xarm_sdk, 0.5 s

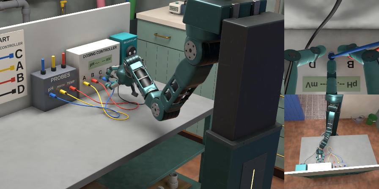R 703 -77 69, 85 17 -50, 7 90 43, 25, tips 0 -21 152, 18 11 152, -18 10 152. Base. Camera -918 1075 849, 71 -59 -39, -62 -78 4
arm.set_servo_cartesian([702.7, -77.3, 68.5, 139.0, 48.6, 142.3])
arm.set_gripper_position(143)
arm.move_thumb(0.0, -20.6, 152.2)
arm.move_index(18.4, 10.6, 152.0)
arm.move_middle(-17.8, 10.3, 152.4)
base.move(0.0, 0.0, 0.0)

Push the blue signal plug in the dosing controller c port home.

arm.set_servo_cartesian([702.8, -77.1, 68.4, 139.1, 48.5, 142.3])
arm.set_gripper_position(85)
arm.move_thumb(0.0, -12.7, 152.2)
arm.move_index(12.2, 7.4, 152.1)
arm.move_middle(-16.5, 10.1, 152.5)
base.move(0.1, 0.0, 0.0)
